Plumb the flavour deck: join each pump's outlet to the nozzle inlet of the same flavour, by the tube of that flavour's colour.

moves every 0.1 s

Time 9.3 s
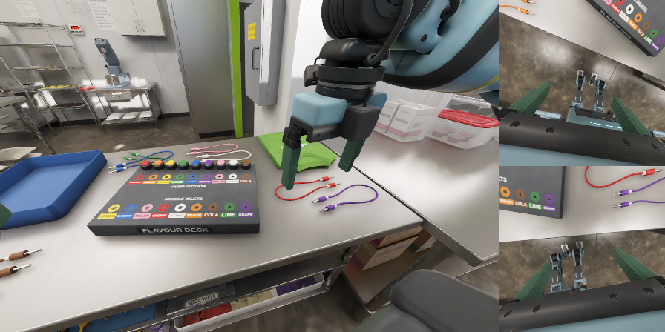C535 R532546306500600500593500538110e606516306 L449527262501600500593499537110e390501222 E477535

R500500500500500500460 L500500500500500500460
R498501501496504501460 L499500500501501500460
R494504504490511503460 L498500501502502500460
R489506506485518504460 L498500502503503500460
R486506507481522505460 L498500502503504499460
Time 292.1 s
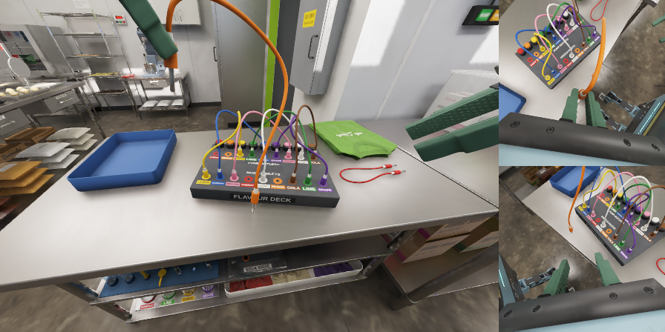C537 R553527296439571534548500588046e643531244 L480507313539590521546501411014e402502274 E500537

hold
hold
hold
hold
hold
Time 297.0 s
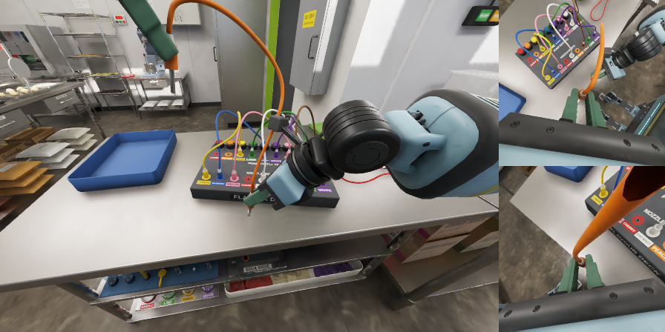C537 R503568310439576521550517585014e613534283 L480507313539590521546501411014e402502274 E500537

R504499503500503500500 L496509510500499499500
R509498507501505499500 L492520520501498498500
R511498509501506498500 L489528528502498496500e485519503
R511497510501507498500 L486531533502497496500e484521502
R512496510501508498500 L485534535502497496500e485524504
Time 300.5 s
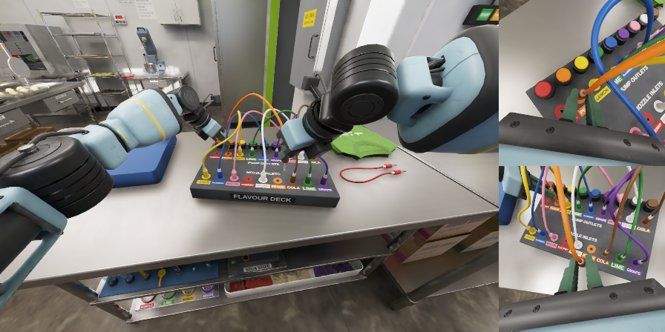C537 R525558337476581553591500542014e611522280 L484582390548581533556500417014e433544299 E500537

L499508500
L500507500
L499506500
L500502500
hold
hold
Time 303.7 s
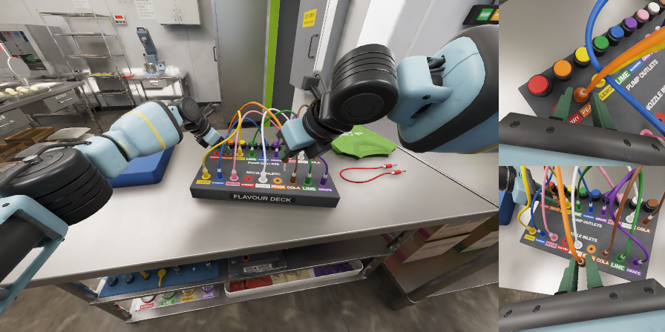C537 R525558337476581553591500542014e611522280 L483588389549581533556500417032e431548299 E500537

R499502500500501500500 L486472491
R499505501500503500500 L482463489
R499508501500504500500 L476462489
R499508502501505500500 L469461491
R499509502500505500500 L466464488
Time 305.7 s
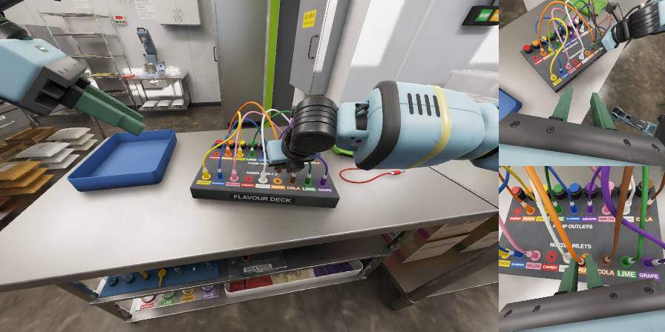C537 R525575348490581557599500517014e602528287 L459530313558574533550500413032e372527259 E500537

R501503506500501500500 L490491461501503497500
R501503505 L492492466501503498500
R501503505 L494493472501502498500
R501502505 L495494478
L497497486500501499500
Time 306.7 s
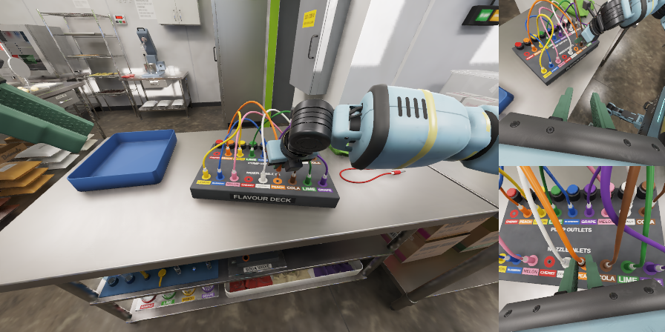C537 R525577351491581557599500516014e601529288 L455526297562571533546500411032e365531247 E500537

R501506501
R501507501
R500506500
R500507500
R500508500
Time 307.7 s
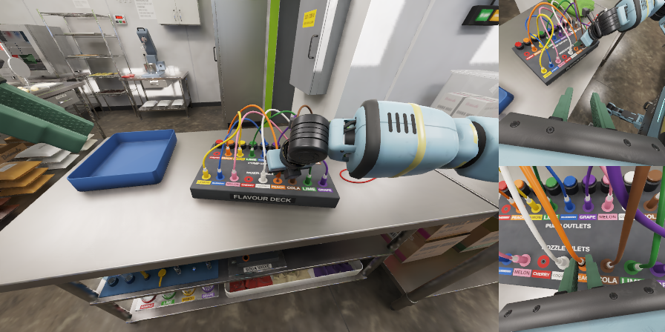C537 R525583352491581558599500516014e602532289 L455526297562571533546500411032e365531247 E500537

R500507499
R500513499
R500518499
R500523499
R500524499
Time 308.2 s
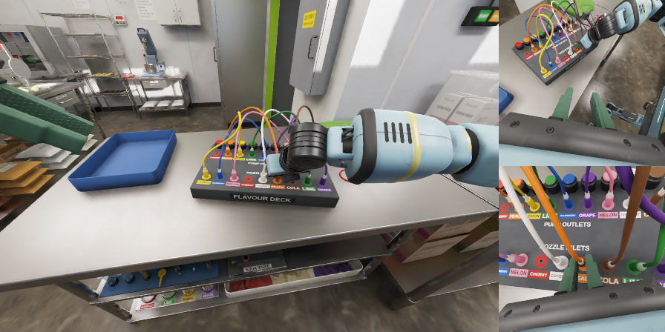C537 R525586352490579560599500516014e602534290 L455526297562571533546500411032e365531248 E500537

R500529499
R500532499
R500532499
R500526499
hold
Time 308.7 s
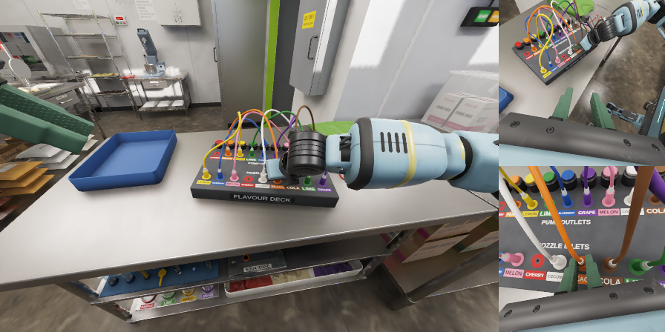C537 R525589353490578561599500516014e602536290 L455527297562571533546500411032e365531248 E500537

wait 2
R499517499e497502502
R499510499e496499502
R499504499e496497501
R499499499
hold
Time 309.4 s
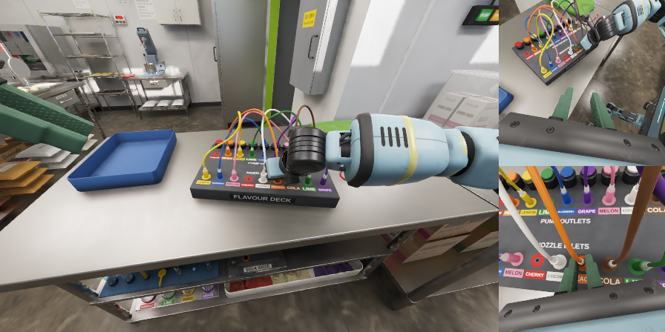C537 R526588351491581558599500516014e602534289 L455527297562571533546500411032e365531247 E500537

R499498499
hold
hold
R500500500500500500500
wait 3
R500500500500500500518
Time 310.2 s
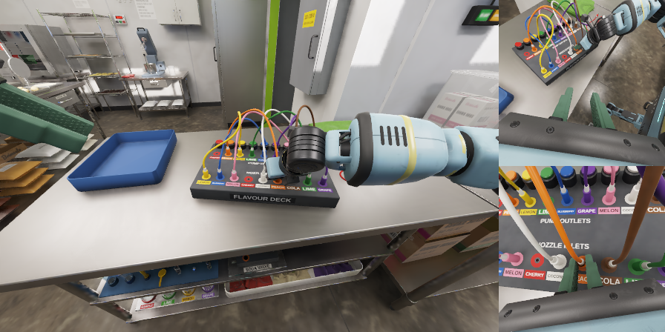C537 R525589352491581558599500516017e602534289 L455526297562571533546500411032e365531247 E500537

hold
hold
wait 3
R500495497
R501483490499500500500
R502471483
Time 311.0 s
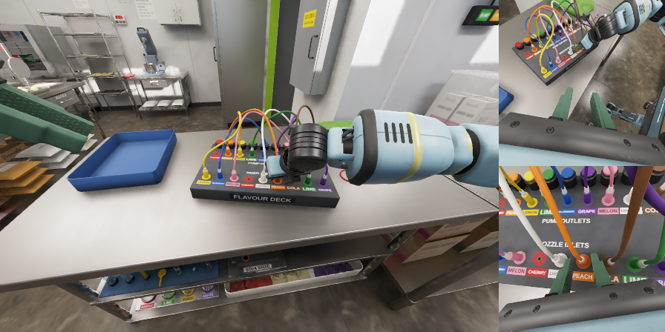C537 R526587351491581558599500516032e602533288 L455527297562571533546500411032e365531247 E500537

R503462478
R504458475e511475487
R505455473500499500500e511473485
R507455472501497500500e515478483
R511458470501492501500e522485479
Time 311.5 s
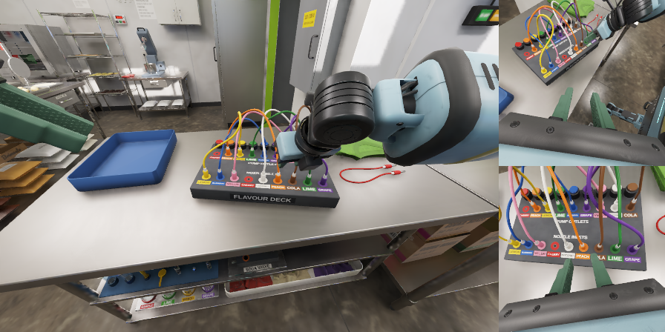C537 R528563336489581558598500518032e609521281 L455526297562571533546500411032e365531248 E500537

R515462468501486502500e532492473
R520465466502480502500
R523468465503476502500
R524469464503474503500 L500500500
R525470464503474503500
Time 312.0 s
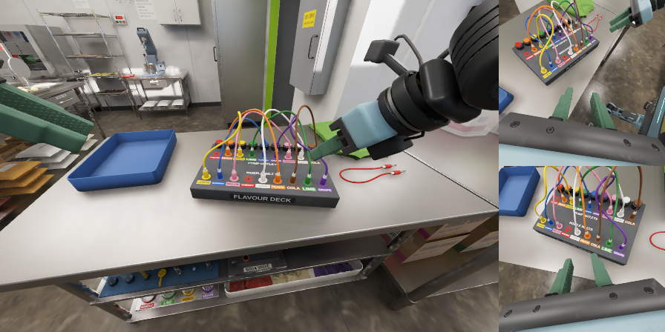C537 R539543317465577553585502553032e629522263 L455526297562571533546500411032e365531247 E500537

R524471465503474503500
R523473467503475503500
R520476470503478503500
R517480475502482502500
R514484481502486501500
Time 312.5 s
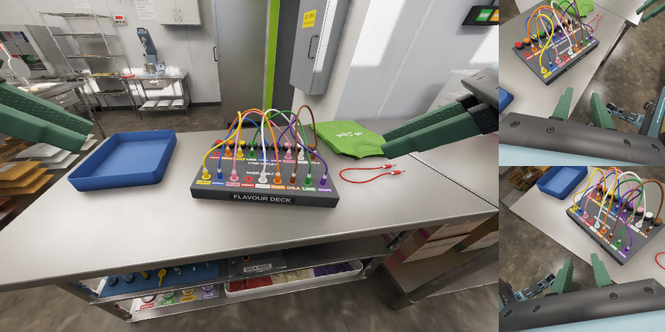C537 R550530301443572540558501581032e641530247 L455526297562571533546500411032e365531248 E500537

R509488487501490501500
R504494494500495501500
R501499499
hold
hold
hold
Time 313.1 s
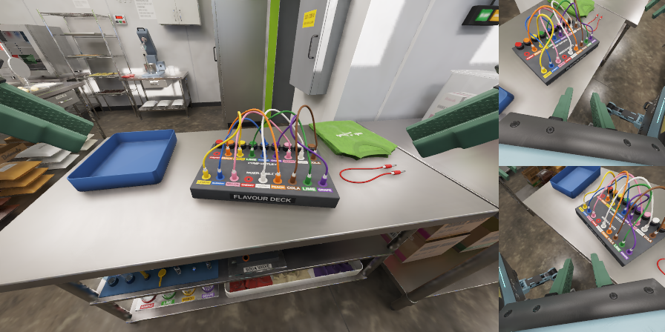C537 R553526296438571533548500588032e643531244 L455526297562571533546500411032e365531247 E500537

B501497496
B502493491
B503488486
B504484482
B505481477
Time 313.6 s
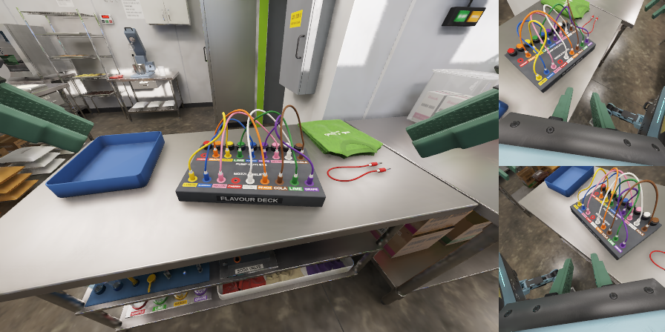C537 R553526296438571533548500588032e641531245 L455526297562571533546500411032e364531246 E500537

B506477472
B507474468
B507471465
B508468462
B508466460
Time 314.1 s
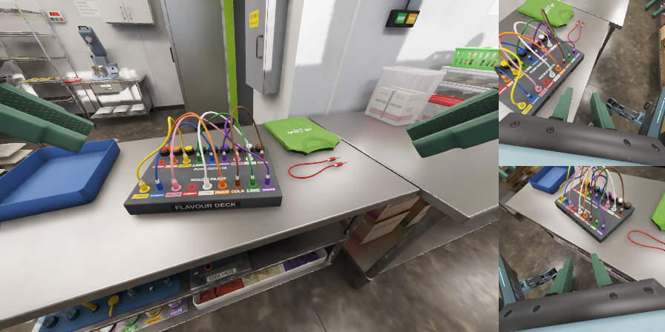C537 R553526296438571534548500588032e640531246 L455526297562571533546500411032e363531245 E500537

B508464457
B509463455
B509462454
B509462454
B509462454
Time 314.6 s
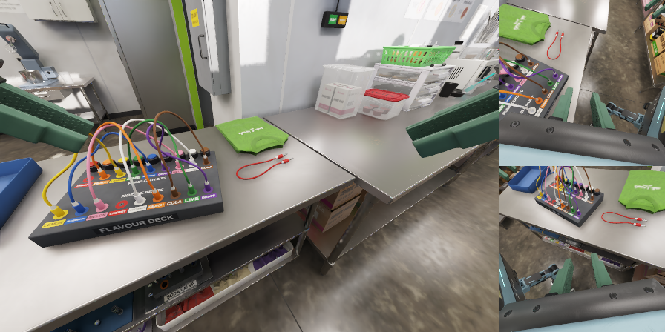C537 R553526296438571533548500588032e640531246 L455526297562571532546500411032e362531244 E500537

B509462455
B509463456
B509465457
B508466459
B508468462
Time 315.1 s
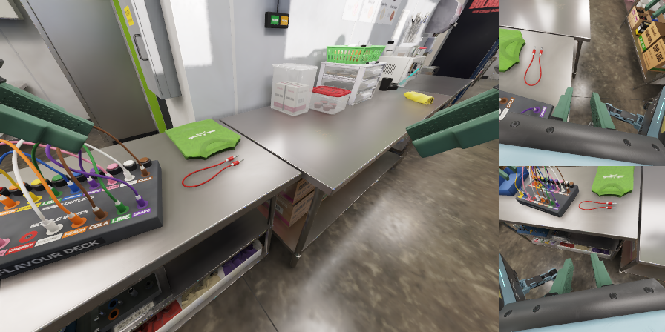C537 R553526296438571533548500588032e640531246 L455526297562571532546500411032e363531245 E500537

B507471466
B506475469
B506478473
B505481477
B504485482
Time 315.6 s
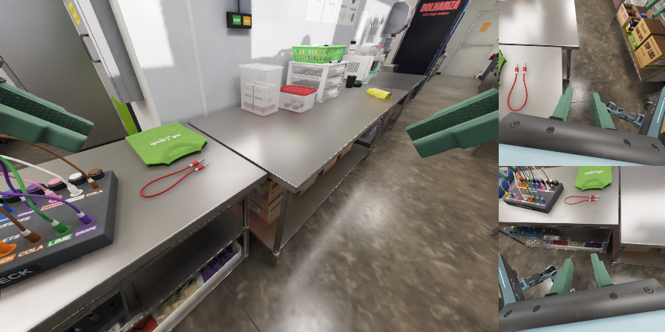C537 R553526296438571533548500588032e641531245 L455526297562571533546500411032e364531246 E500537

B503489487
B502493492
hold
hold
hold
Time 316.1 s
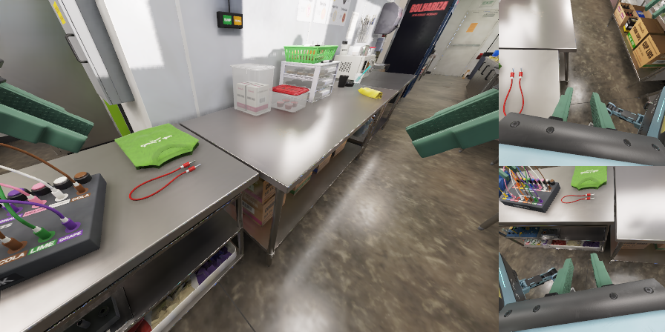C537 R553526296438571533548500588032e643531244 L455526297562571533546500411032e365531248 E500537

L497502505497492503504
L495505511494483506500
L493506515493476509500
L490507517491472510500
L489508518489470509500
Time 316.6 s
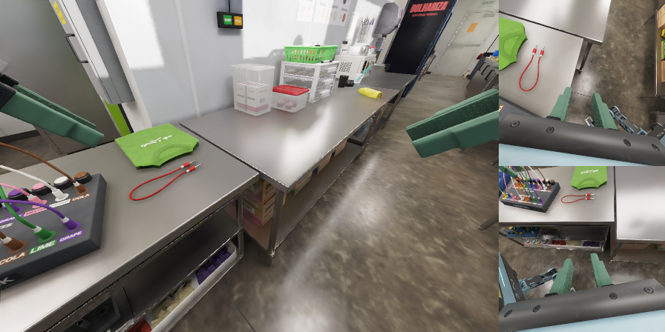C537 R553526296438571533548500588032e643531244 L452529303541581541573498431036e370525253 E500537

L489508517488469509500e520484524
L489508516486468508500e521484523
L490508516485468506500
L491507515485468504500
L492507514485469502500
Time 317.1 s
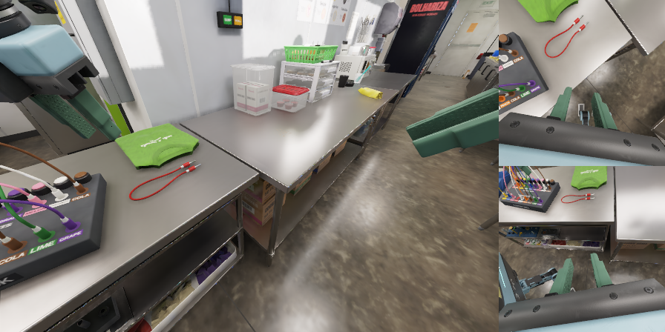C537 R553526296438571533548500588032e642531244 L446534313504596528600498490036e381516265 E500537

L492508513485469500500e516488511
L492508513485469498500e515489509
L494507514486468497500
L495508515486469495500
L497511518487469493500
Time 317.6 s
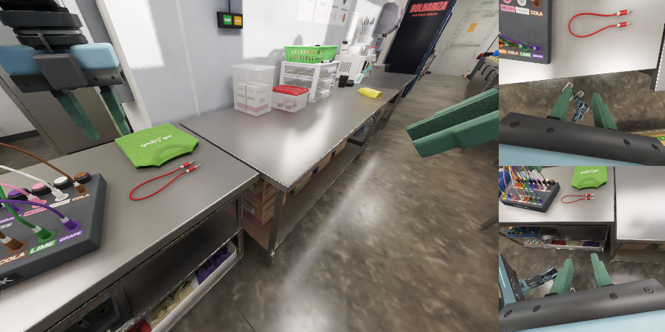C537 R553526296438571533548500588032e642531244 L443537320500600503590498543036e389513271 E500537

L499515522487469491500
L501520527488469490500
L503526533490469489500e507514513
L504529536492469488500e505515511
L504529538493469486500
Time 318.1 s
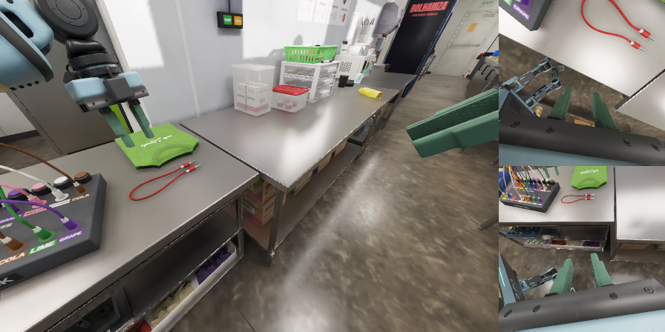C537 R553526296438571533548500588032e642531244 L444549335523597488551499586036e394519278 E500537

L505530540495468485500
L505530541497468485500
L504529542499469485500
L503529543501469484500
L503529543503469484500
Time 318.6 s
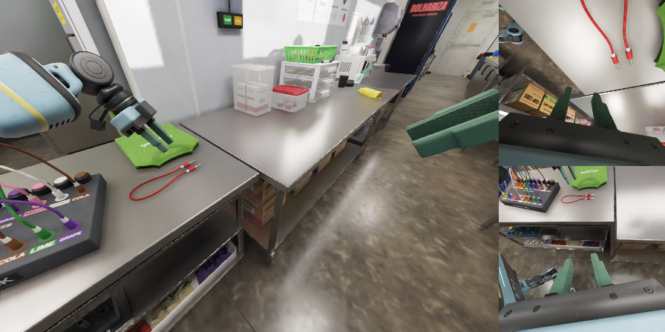C537 R553526296438571533548500588032e642531244 L446567360554584508487500599036e394533283 E500537

L503529543505468485500
L502530539506469486500
L500532533507471487500
L500533523508474489500e484515489
L499532514508477491500e484509487
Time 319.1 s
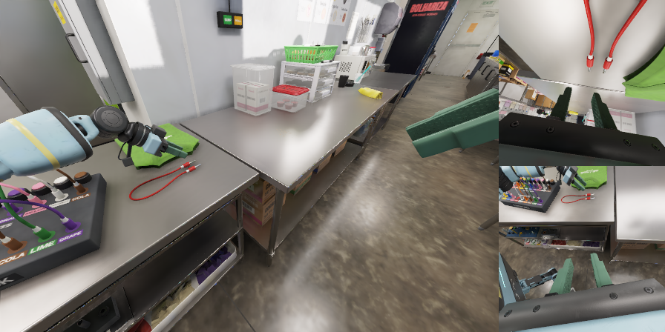C537 R553526296438571533548500588032e643531244 L447585377558567546438500578036e388544280 E500537

L499526507507483493500e488506490
L500520503505488495500
L500511501503493497500
hold
L500500500
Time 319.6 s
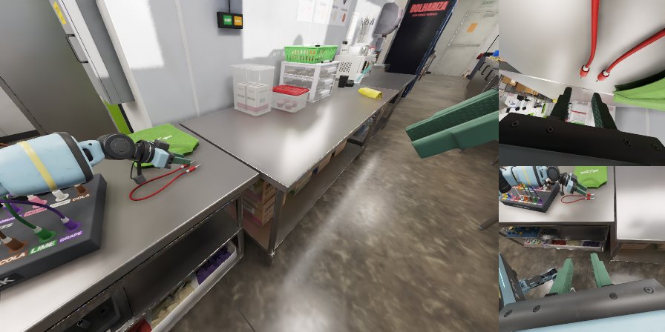C537 R553527296438571533548500588032e643531244 L446592379554560559426500567036e384547277 E500537

hold
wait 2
L503511501
L505521503501501499500
L505524504
L503520503501501499500
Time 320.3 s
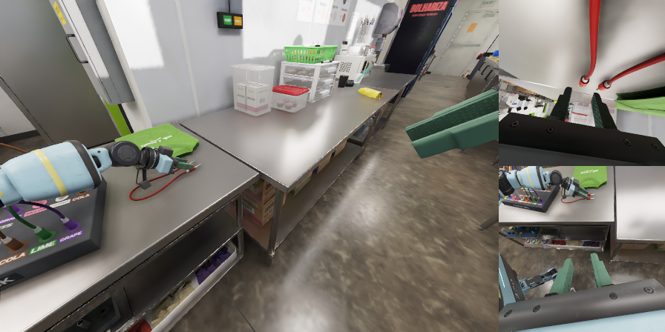C537 R553527296438571533548500588032e643531244 L448598379555559559427500568036e385551279 E500537

L502517501
L500513500
L500507500
hold
hold
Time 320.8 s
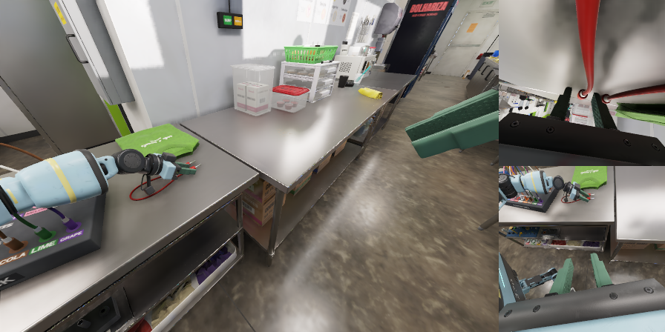C537 R553527296438571533548500588032e643531244 L448604380556558559427500568036e386555279 E500537

hold
L500502500500500500464
hold
hold
hold
hold
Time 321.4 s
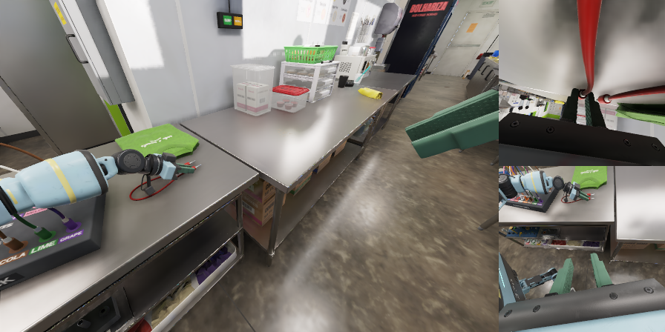C537 R553527296438571533548500588032e643531245 L448604380556558559427500569014e386555279 E500537

hold
hold
hold
R500500500500500500514 L500489500
L500474500499501501500
L502460496498506502500
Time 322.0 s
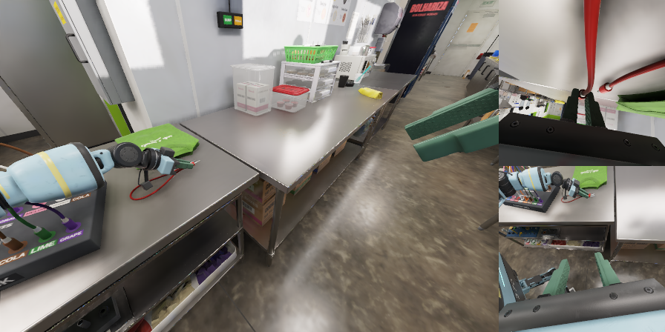C537 R553527296438571533548500588047e643531244 L449599380556559559428500569013e386552279 E500537

R500500500 L504456492497513504500e502481502
L506461488496519507500
L508468485494524508500
L507472483494527509500
L507474483495527510500
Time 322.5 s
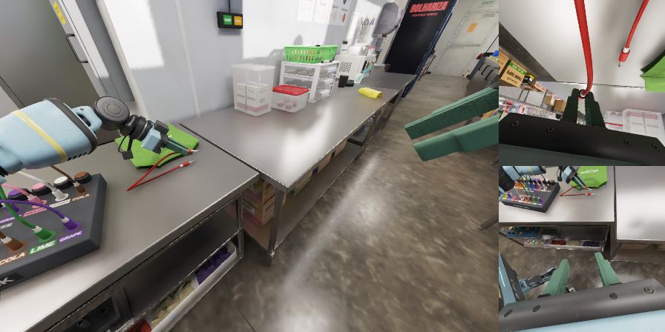C537 R553526296438571533548500588046e643531244 L452578372565571527462499593013e391544283 E500537

L507475483496527510500
L506476483497527511500
L505475483498527511500
L504475484500527511500
L503475484501527511500
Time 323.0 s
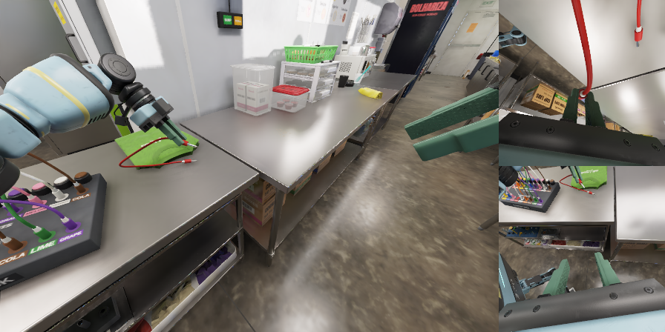C537 R553526296438571533548500588046e643531244 L454564363554584495512498599013e408534291 E500537

L503475485501526512500
L504475485502526511500
L504475485504527511500
L503475485505527510500
L503475485506526509500e517478497
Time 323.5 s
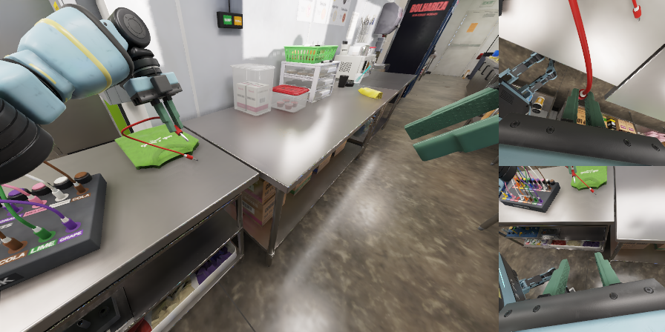C537 R553526296438571533548500588046e643531244 L456551355530593480559499581013e425524294 E500537

L504475485507526509500e509477494
L504474486507527508500e507478491
L505474486508527507500
L505474487509526506500
L505475488509526505500
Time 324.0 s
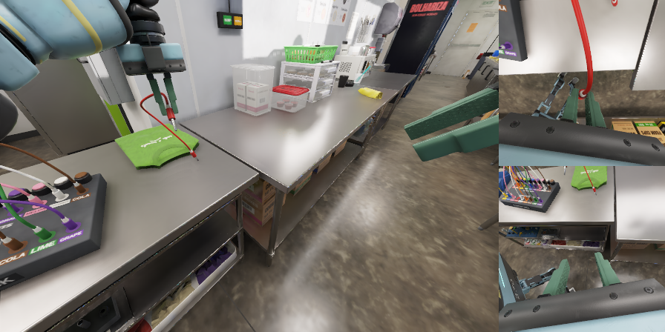C537 R553527296438571533548500588046e643531244 L459537348508599486591499542014e427512290 E500537

L506474488510527504500
L506474488510526503500e491481487
L506473488510526502500e490482485
L507474488510527500500e489485487
L508474488511527499500
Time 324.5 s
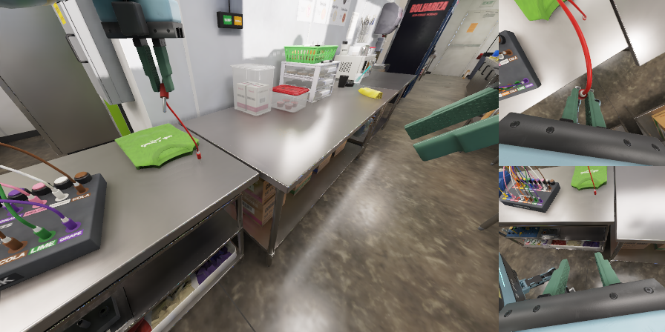C537 R553526296438571533548500588046e642531244 L462522341501600504600499493014e423503283 E500537

L510476486511526498500
L512479483510526498500
L514483479510526497500
L515488476509525495500
L515490476508524495500e480500491
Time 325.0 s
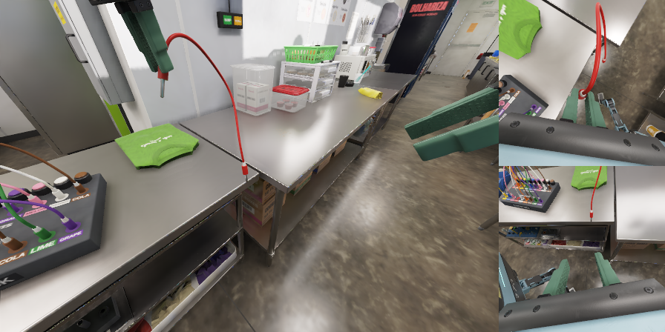C537 R553526296438571533548500588046e643531244 L469513330513597520585499447014e413500278 E500537

L515492477507522495500e483501492
L515493478506520494500e485503494
L514494480505519494500
L512494482504517495500
L510494484503514496500
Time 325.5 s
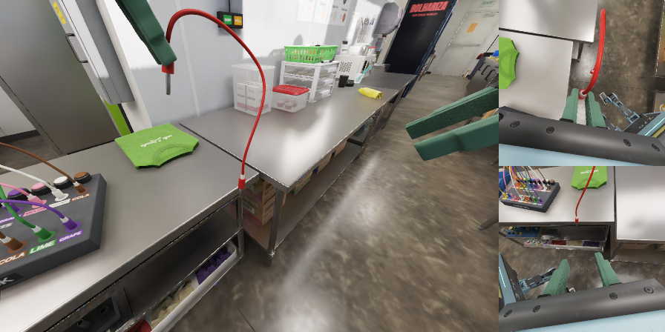C537 R553526296438571533548500588046e643531244 L476509320529593522562499422014e405501275 E500537

L509495486503512496500
L508497488502510496500
L506497490501508497500
L504498493501507498500
L503498496
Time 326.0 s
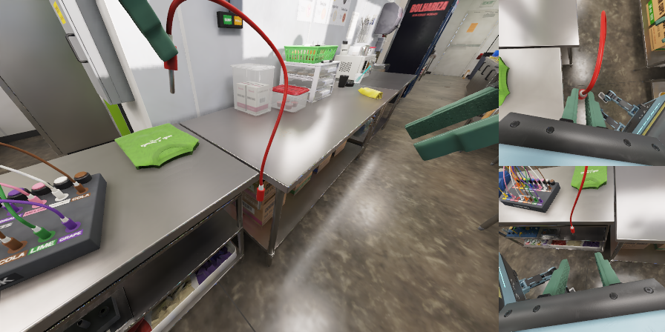C537 R553526296438571533548500588046e643531244 L480507313538590520546500411014e403503275 E500537

hold
hold
hold
hold
L500500500501500500500 B499503506
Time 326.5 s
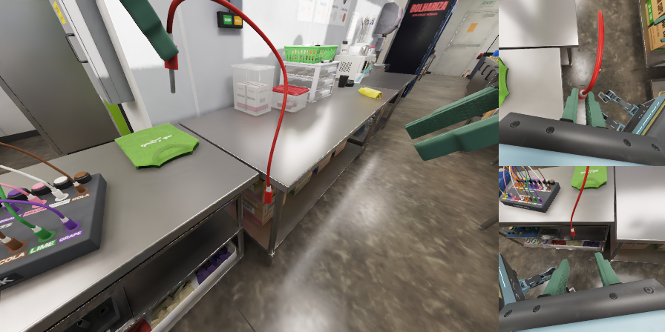C537 R553526296438571533548500588046e643531244 L480507313538590520547499411014e403503275 E500537

B498508515
B497514525
B496519533
B495524541
B494528548
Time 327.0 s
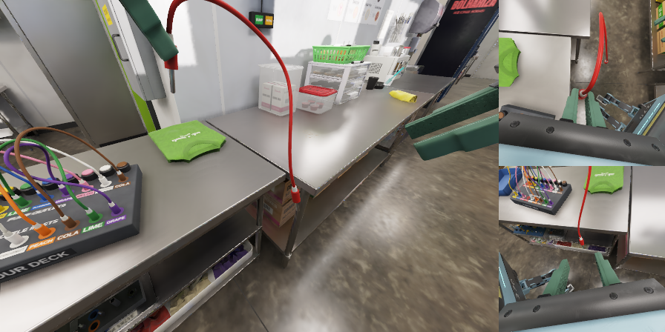C537 R553526296438571533548500588046e645531242 L480507313538590520547500411014e406503277 E500537

B493531554
B493533558
B492535562
L500500500 B491536564
B491536564
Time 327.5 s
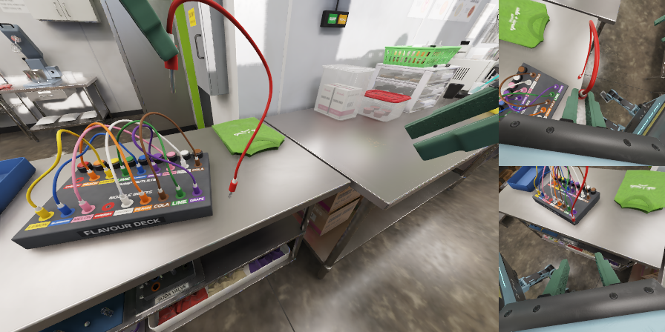C537 R553526296438571533548500588046e646531241 L480507313538590520546500411014e407503278 E500537

B491535562
B492533560
B493531556
B494529551
B494525544
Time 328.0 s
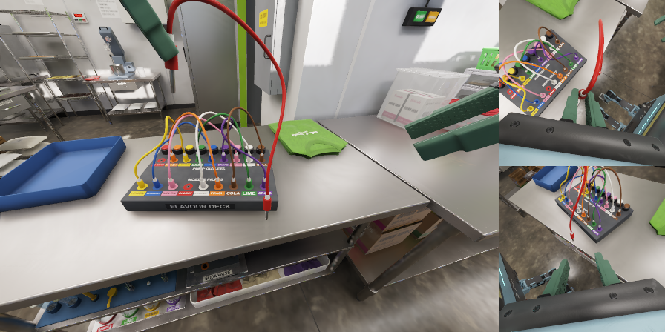C537 R553526296438571533548500588046e645531242 L480507313538590520546500411014e406503277 E500537

B495521537
B496516529
B498511520
B499506511
hold
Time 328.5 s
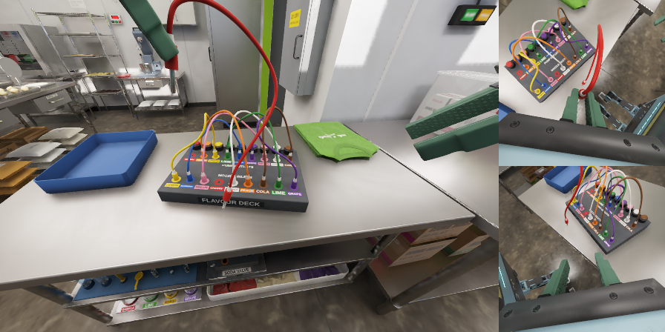C537 R553526296438571533548500588046e643531244 L480507313538590520546500411014e403503275 E500537

hold
hold
hold
hold
hold
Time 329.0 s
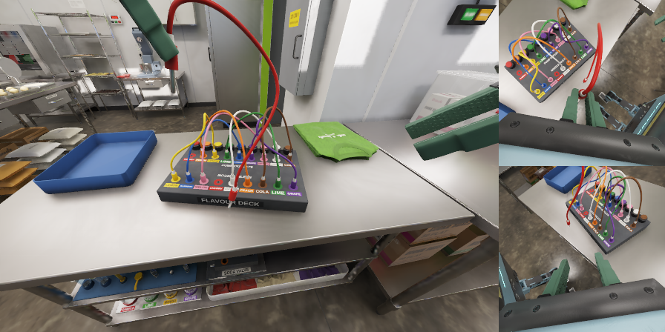C537 R553526296438571533548500588046e643531244 L480507313538590520546500411014e403503275 E500537

hold
hold
hold
hold
hold
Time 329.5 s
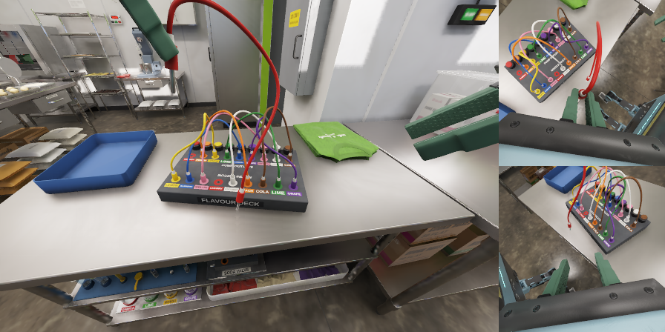C537 R553526296438571533548500588046e643531244 L480507313538590520546500411014e403503275 E500537

hold
hold
hold
hold
hold
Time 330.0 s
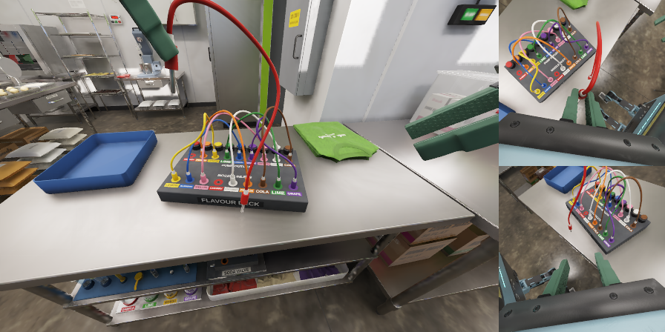C537 R553526296438571533548500588046e643531244 L480507313538590520546500411014e403503275 E500537

hold
hold
hold
hold
hold
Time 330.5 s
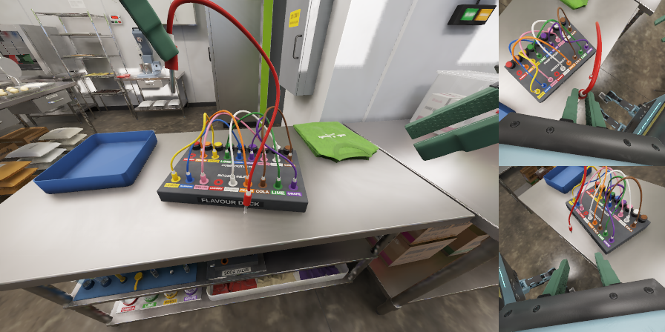C537 R553526296438571533548500588046e643531244 L480507313538590520546500411014e403503275 E500537

hold
hold
hold
hold
hold
